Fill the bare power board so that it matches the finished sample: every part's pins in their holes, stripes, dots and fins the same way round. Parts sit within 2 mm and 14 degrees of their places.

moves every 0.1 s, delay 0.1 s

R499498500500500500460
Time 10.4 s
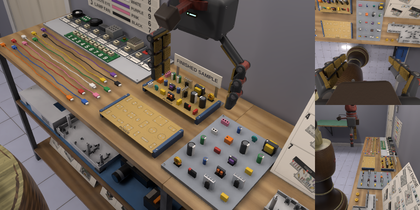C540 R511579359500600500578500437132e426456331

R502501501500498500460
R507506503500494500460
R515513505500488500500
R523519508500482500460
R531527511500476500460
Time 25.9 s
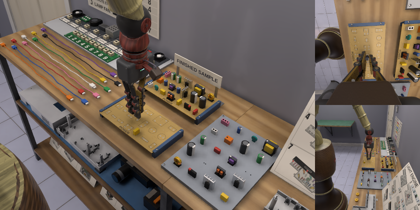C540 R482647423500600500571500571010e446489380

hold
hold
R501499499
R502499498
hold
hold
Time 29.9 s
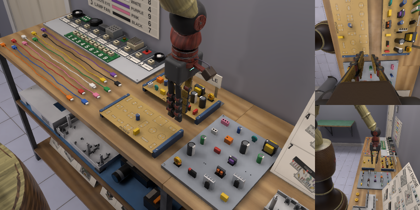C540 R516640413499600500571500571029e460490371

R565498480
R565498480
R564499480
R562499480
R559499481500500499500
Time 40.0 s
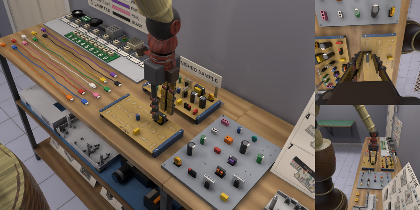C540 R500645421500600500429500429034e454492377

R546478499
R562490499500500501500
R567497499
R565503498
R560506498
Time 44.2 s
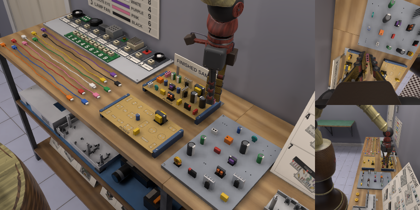C540 R533636426501600500461501408009e468500376

R436498521500466501500
R435499521500466501500
R435499521500466501500
R437501521500467501500
R441504520500468501500
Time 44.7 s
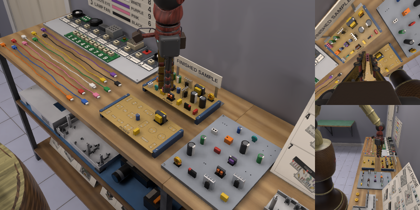C540 R500635437501600500520499402009e451491381

R448509517500471501500
R457514514501475501500
R470519509501479502500
R481521505500482501500
R492518502500489501500
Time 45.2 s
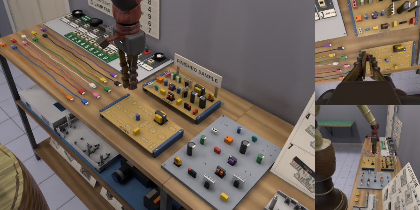C540 R476641446501600500563499422009e440492388

R497513500
R500506499501499500500
hold
R500498498
hold
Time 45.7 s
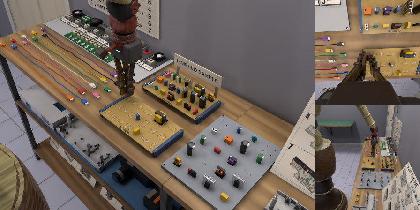C540 R474647447500600500571500429009e440495391

hold
hold
hold
R502499498
hold
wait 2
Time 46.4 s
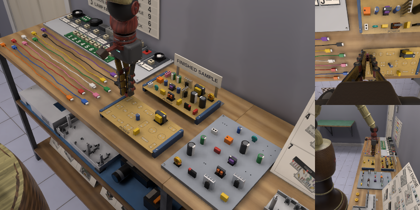C540 R474648447500600500571500429009e441495391

hold
R500500499
R500502499
R500504499
R500504499
R500504499
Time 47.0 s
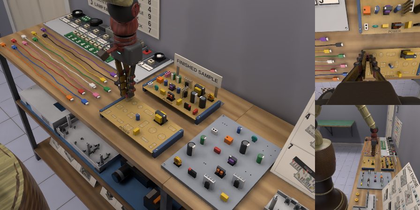C540 R474649447500600500571500429009e441496392

R500503498
R500503498
R500503498
R500503499
R501502499
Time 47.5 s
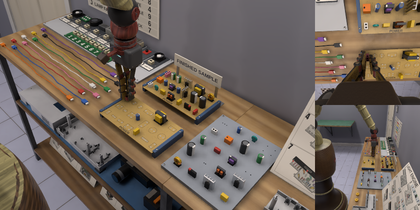C540 R474652447500600500571500429009e442498393

hold
hold
hold
R500498499500500500510
R500498499500500500507
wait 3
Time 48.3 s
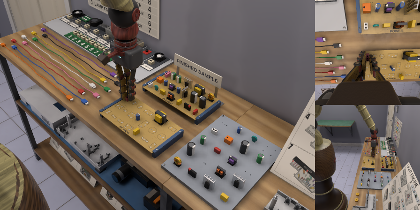C540 R474652447500600500571500429009e442499393

hold
hold
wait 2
R500490499
R502482498500498500500
R511474493501489500500
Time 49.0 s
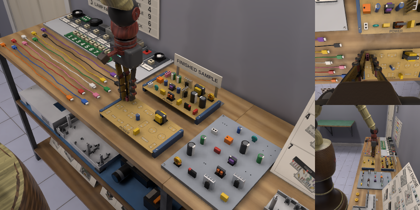C540 R475650447500600500571500429016e442498393

R522474485500479500500
R539478477500471500500
R550486472500466501504
R558493468500464501500
R560497467500463500500
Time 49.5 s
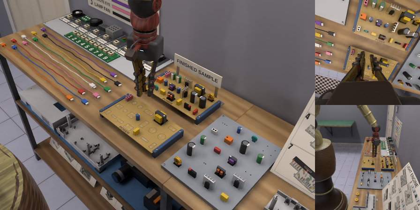C540 R491641437499600501594501466016e447492384

R560499466500462499500
R559499466500462499500
R558500467500463499500
R556501468500465499500
R549506472500468498500
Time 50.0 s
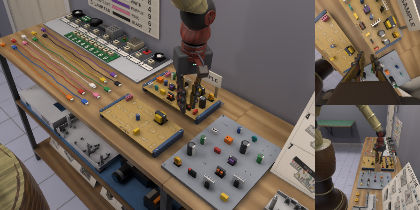C540 R521641421499600501595501530020e463496375

R541510477500472498500
R529516483499477499500
R520518488499482499500
R510517494500487499500
R503512498500491498500
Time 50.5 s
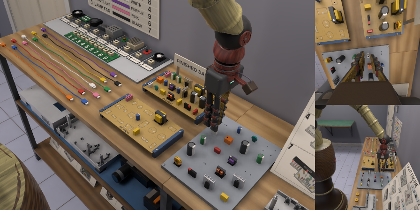C540 R539648411499600500575501566020e475505370

R499506499
hold
hold
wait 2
R498498501
R497498501
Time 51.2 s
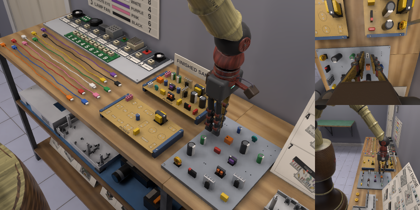C540 R539651411500600500571500570020e476507371

hold
R498498500
hold
Re507502504
hold
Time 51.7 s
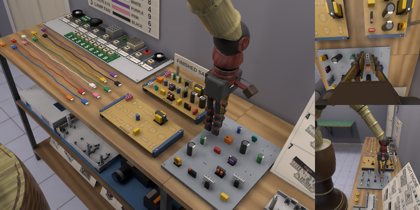C540 R539651411500600500571500570020e476507371

hold
R498503500
R498508500500500500480
R498510500
R499506500
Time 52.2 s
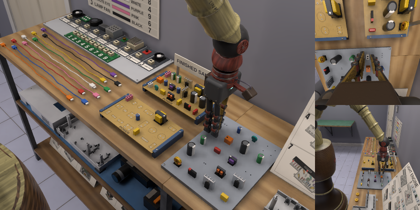C540 R538653411500600500571500570020e477508371

hold
hold
hold
hold
hold
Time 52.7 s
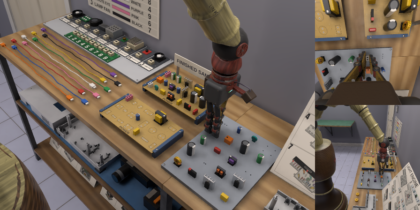C540 R538655411500600500571500570009e477509372

R499491500
R497482500500501500500
R491471502501509500500
R480467504500518500500
R465467508500526500500
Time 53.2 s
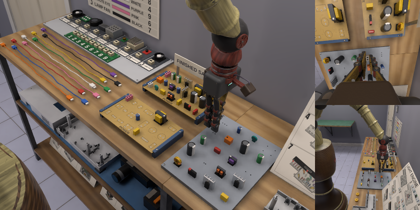C540 R537647412500600501577499564009e475505371

R450473512499529501500
R440482514500531501500
R435489515500532501500
R434495516500533501500
R434497516500533501500
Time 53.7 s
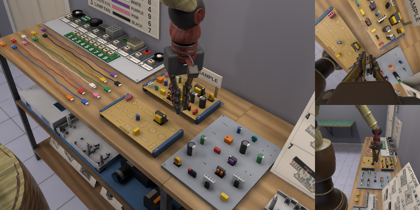C540 R510637418501600500599499517009e459490372

R434499516500533501500
R434499515500532501500
R436500515500532502500
R439501514500530502500
R446506512501527501500
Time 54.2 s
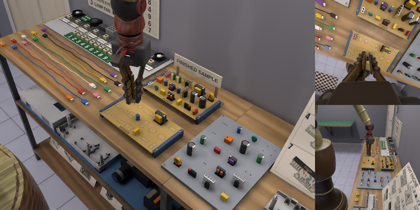C540 R477637427501600500592499461009e441484377

R455510510501524501500
R468515507501521501500
R479518504500517501500
R489518501500510501500
R497513500
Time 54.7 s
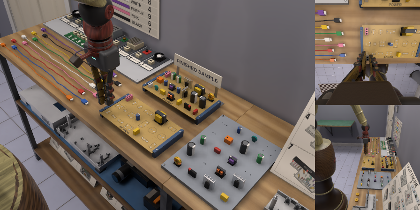C540 R459645432500600499572499430009e433485383

R500506499501501500500
hold
hold
hold
hold
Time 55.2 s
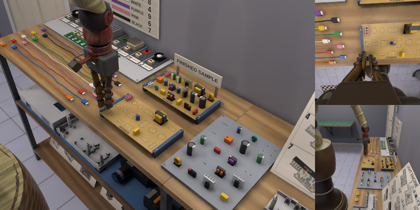C540 R459647432500600500570500429009e433488385

R501499499
R501499498
hold
hold
hold
R500499499
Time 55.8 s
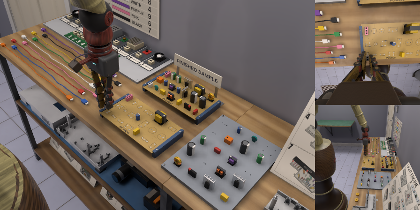C540 R459648432500600500571500429009e433488385

R501502499
R501504499
R500505498
R500504498
R500503498
R500502499
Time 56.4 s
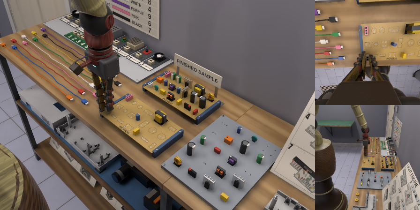C540 R459650432500600500571500429009e434489386

R500502499
R500502499
R500502499
R500502499
hold
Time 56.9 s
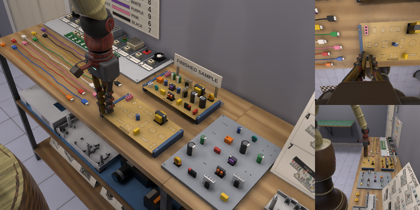C540 R459652432500600500571500429009e435491387

hold
hold
R500498499500500500510
R500498499500500500507
hold
hold
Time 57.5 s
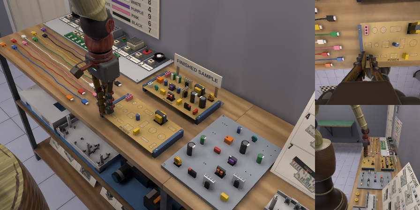C540 R459652432500600500571500429012e435491388

hold
hold
hold
hold
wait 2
R500491499
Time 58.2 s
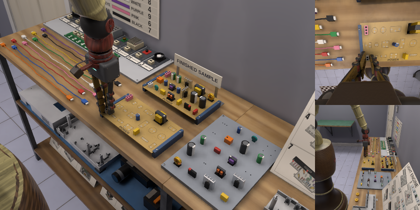C540 R459652432500600500571500429016e435491388

R502483498
R509475494500497500500
R518475486500494501500
R533481477500491501500
R545490470500489500516
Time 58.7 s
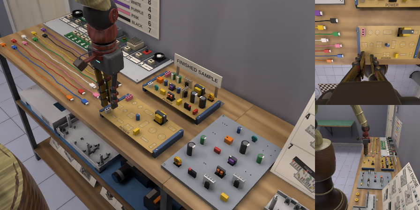C540 R464644429500600500574500433016e435486382

R553497465500488500500
R556498464500487500500
R556498463500487499500
R555498464500487499500
R553499464499487499500
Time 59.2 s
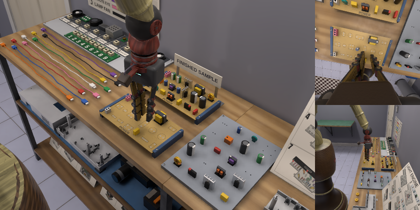C540 R491642411499600501587501451020e448485371

R551500466499488499500
R546500469499489499500
R539500473499491499500
R532500479500493499500
R524503484500494499500
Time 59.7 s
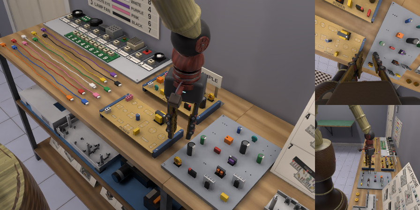C540 R514643396499600500595501468032e461488362

R515505490499495499500
R507507495499497499500
R502504498
hold
R499498499500500499500
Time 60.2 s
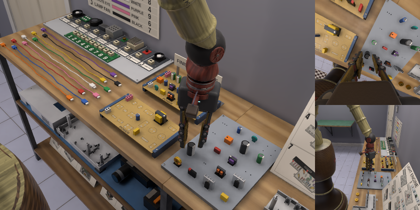C540 R520646392499600500597501474032e466492360

hold
hold
R499507500
R499515501
R498519500
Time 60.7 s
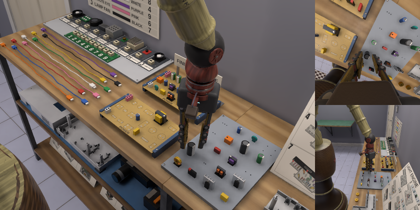C540 R520647392500600500597500474032e467492361

R499515500500500500481
R499510499
R499505499
R499501500
hold
